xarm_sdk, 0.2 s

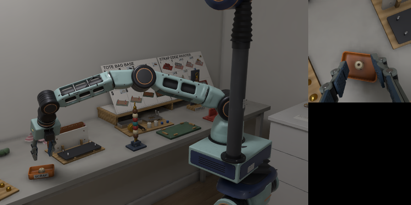R 549 546 99, 46 -6 -88, -16 -99 -2, 49. Base. Camera -597 1083 677, 66 -69 -30, -72 -69 -1
arm.set_servo_cartesian([548.9, 545.8, 99.0, -179.0, -27.9, -9.7])
arm.set_gripper_position(303)
base.move(0.0, 0.0, 0.0)

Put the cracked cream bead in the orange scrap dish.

arm.set_servo_cartesian([528.8, 524.9, 122.0, -179.3, -27.7, -9.7])
arm.set_gripper_position(429)
base.move(0.0, -0.1, 0.0)
